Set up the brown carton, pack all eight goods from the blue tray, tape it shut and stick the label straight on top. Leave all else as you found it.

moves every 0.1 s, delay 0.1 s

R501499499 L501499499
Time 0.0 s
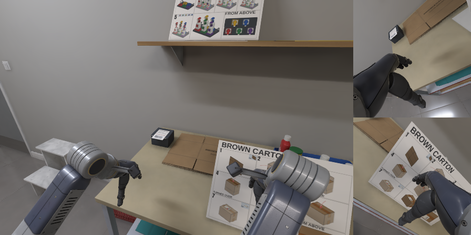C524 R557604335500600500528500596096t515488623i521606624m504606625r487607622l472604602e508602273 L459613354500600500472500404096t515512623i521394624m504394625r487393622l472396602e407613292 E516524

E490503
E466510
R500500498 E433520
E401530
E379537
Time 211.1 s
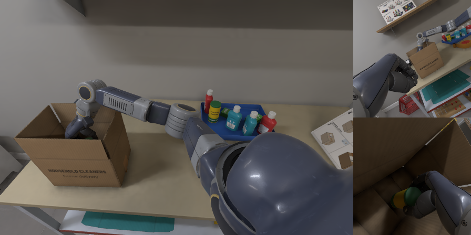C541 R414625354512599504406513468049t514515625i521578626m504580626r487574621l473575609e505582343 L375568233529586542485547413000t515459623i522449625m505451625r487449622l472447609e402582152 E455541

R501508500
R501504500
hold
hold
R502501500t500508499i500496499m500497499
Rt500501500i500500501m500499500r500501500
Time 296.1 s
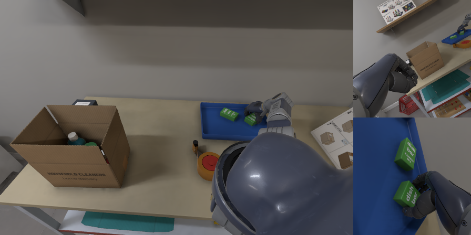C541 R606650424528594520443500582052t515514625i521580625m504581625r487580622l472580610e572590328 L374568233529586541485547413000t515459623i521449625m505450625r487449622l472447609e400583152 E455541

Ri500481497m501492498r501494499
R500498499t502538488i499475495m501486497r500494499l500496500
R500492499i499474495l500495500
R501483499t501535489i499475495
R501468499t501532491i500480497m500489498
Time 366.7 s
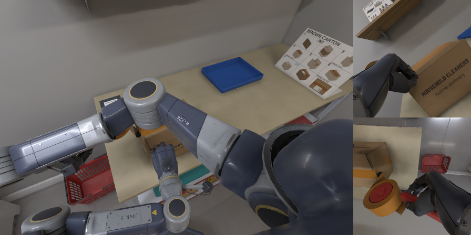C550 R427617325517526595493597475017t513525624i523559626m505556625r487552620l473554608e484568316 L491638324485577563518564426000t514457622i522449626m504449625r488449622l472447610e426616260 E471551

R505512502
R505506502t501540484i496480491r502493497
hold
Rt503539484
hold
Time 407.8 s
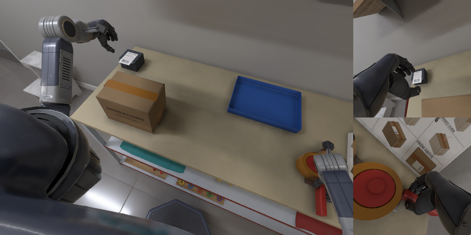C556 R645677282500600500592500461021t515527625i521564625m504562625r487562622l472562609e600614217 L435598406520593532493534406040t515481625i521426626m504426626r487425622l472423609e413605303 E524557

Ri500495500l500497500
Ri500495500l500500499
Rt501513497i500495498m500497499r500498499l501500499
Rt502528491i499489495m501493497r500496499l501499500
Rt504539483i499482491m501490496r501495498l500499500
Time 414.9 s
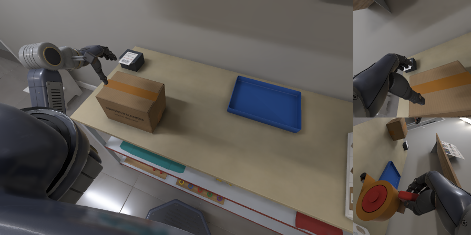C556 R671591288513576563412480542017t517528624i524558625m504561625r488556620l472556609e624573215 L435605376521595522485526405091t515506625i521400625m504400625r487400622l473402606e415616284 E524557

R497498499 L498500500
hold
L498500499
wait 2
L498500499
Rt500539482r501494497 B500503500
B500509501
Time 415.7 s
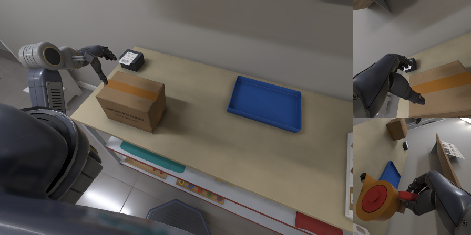C556 R671591288513576563412480542017t517528624i524558625m504561625r488556620l472556609e624574214 L435605377521595522485526405091t515506625i521400625m504400625r487400622l472402605e415616284 E524557

B500517501
R494496500499500499500 B499523501
B499530502
B499536502
B499541502
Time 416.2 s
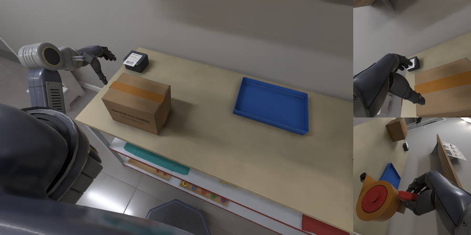C556 R670592288513577563412481542017t516528624i524558625m504561625r488556620l472556609e623574214 L434605377521595522485526405091t515506625i521400625m504400625r487400622l472401605e414616284 E524557

B499546503
B499551503
B499555503
B499559503
B498563504
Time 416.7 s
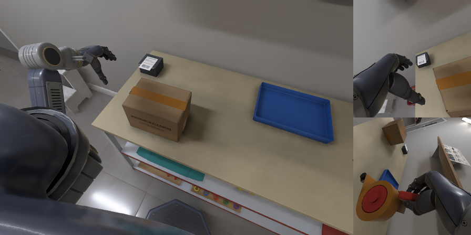C556 R670592288513577562412481543017t516528624i524558625m504561625r488556620l472556609e623574214 L434605377521595522485526405091t515506625i521400625m504400625r487400622l472401605e414616284 E524557

B498566504
B498568504
B499569504
B498570504
B498570504
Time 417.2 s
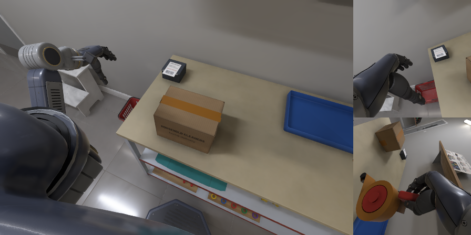C556 R671591288514577562412481543017t516528624i524558625m504561625r488556620l472556609e624574214 L434605377521595522485526405091t515506625i521400625m504400625r487400622l472401605e415617284 E524557

B498570504
B499569504
B499567504
R499498499 B499564504
B498561504
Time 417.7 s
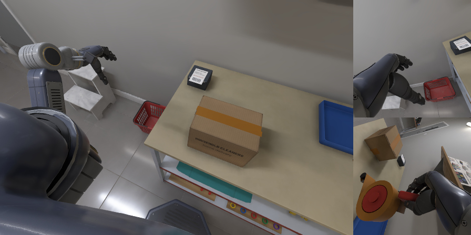C556 R671591288514577562412481543017t516528624i524558625m504561625r488556620l472556609e625573214 L435606376521595522485526405091t515506625i521400625m504400625r487400622l472401605e415616284 E524557

B498558503
B499554503
B499549503
B499544503
B499538502
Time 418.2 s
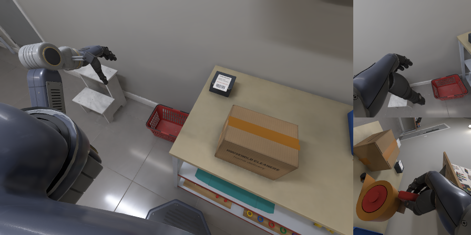C556 R671591288514577562412481543017t516528624i524558625m504561625r488556620l472556609e625573214 L435606376521595522485526405091t515506625i521400625m504400625r487400622l472401605e416616284 E524557

B499532502
B499526501
Rt499539482m501490496 B500520501
B500514501
B500507501
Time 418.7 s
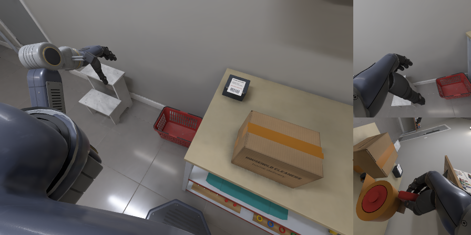C556 R671591288514577562412481543017t516528624i524558625m504561625r488556620l472556609e625573214 L435606376521595522485526405091t515506625i521400625m504400625r487400622l472401605e416616284 E524557

hold
hold
hold
hold
hold
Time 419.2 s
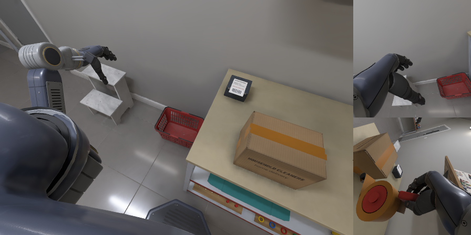C556 R671592288514577562412481543017t516528624i524558625m504561625r488556620l472556609e624573214 L435605377521595522485526405091t515506625i521400625m504400625r487400622l472401605e415616284 E524557

hold
E491499
E468496
E435492
E402488
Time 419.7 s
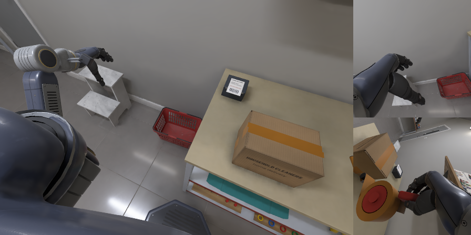C556 R670591291512577563411481541017t516528624i524558625m504561625r488556620l472556609e625573217 L432606375520595523487526404091t515506625i521400625m504400625r487400622l472401605e414617282 E523556

E378485
E368484
E372484
E390486
E420490
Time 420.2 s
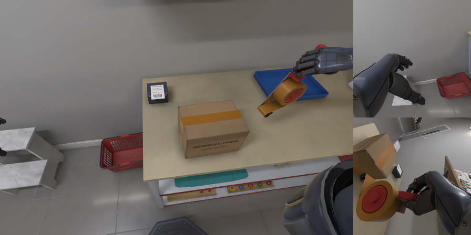C552 R601593380472577558404481480017t516528624i524558625m504561625r488556620l472556609e610575294 L361607306503595531546526415091t515506625i521400625m504400625r487400622l472401605e402618220 E486552

hold
hold
hold
hold
hold
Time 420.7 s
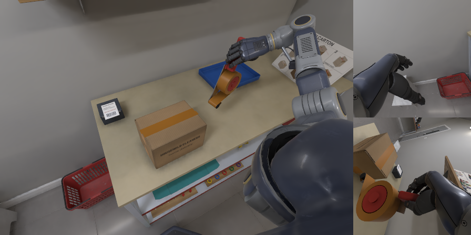C550 R557593402458577548413481454017t516528624i524558625m504561625r488556620l472556609e589575321 L346607264494595530568526431091t515506625i521400625m504400625r487400622l472401605e408618194 E470550

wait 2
R495509494500503501500
R490521489500506502500
R488525487499508503500
R487523488499508504500
R487523488500507504500
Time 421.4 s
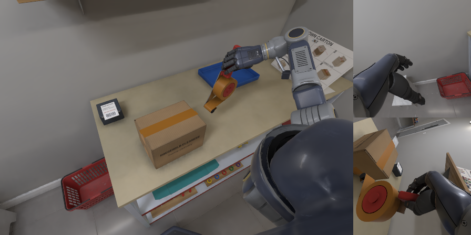C550 R553601399459576550411478461017t516528624i524558625m504561625r488556620l472556609e590586315 L346607264494595530568526431091t515506625i521400625m504400625r487400622l472401605e409618193 E470550

R487523488500507503500e500526479
R486518489499504503500
R486511490498501504500
R490505492497500506500
R494501495496500508500
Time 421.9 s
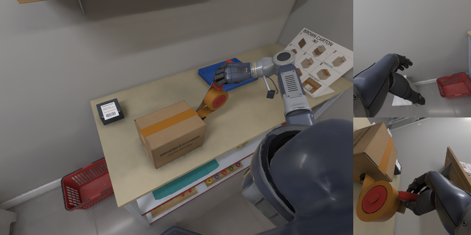C550 R546613395459575553409472470017t516528624i524558625m504561625r488556620l472556609e589599306 L346607264494595530568526431091t515506625i521400625m504400625r487400622l472401605e409618194 E470550

R498499497495500510500
R500499498494500511500
R500499497495499508500t504540482i496482491m501491496l500499500
R498498497
Ri497485493m500493497l500499500
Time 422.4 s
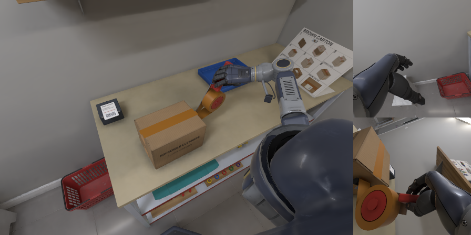C550 R544614394449572547414456473017t511525624i523554624m505560624r487556620l472557609e587601306 L346607264494595530568526431091t515506625i521400625m504400625r487400622l472401605e408618193 E470550

hold
R497496496499500501500t507542482i498486493r502493497
R493489495500500499500
R488482494502500497500
R483477493504500495500t508542482r501493497e505495499
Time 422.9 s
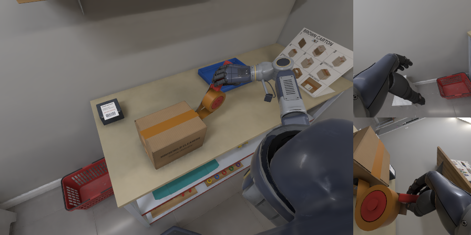C550 R544612393450573547413458473017t511525624i522554624m505560624r488557621l471557609e587601306 L346607264494595530568526431091t515506625i521400625m504400625r487400622l472401605e408618193 E470550

R479474490504499493500
R474472487506499490500
R470473484507500487500
R468476482508500486500t509542482i498486494
R467480481508499487500e506487505
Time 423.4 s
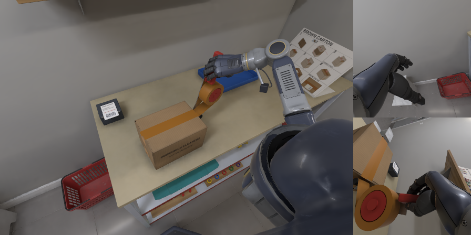C550 R533600390466575556407481469017t512525624i522554624m505560624r488557621l472557609e590598305 L346608264494595530568526431091t515506625i521400625m504400625r487400622l472401605e408619193 E470550

R467483480508499486500
R467486479509500485500
R465489478509500485500
R464494478509499485500t509542482r501492496l501499499e497479518
R464499479508499486500
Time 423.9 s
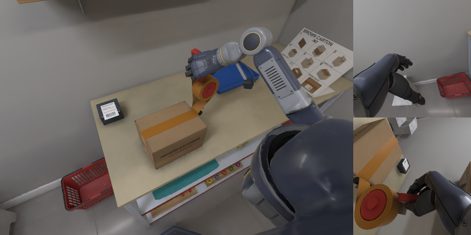C550 R517593381490571569406516469017t513526624i522555624m505560624r488557621l472557609e592589311 L346607264494595530568526431091t515506625i521400625m504400625r487400622l472401605e408619194 E470550

R467502480507500487500
R469503481506500490500
R471504482504500493500
R473504483502500496500
R475502484e483493516
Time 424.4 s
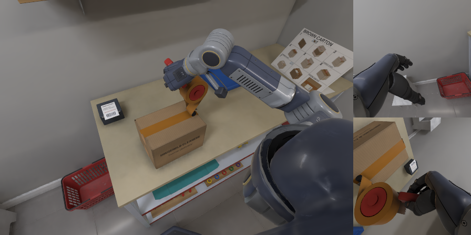C550 R500593372505562578413542473017t515527624i522557625m505561625r488557621l472557608e586579323 L346608264494595530568526431091t515506625i521400625m504400625r487400622l472401605e409619194 E470550

R485501490500500500500
hold
R501501499
Rt508540482i498482492l502499500
R499501498
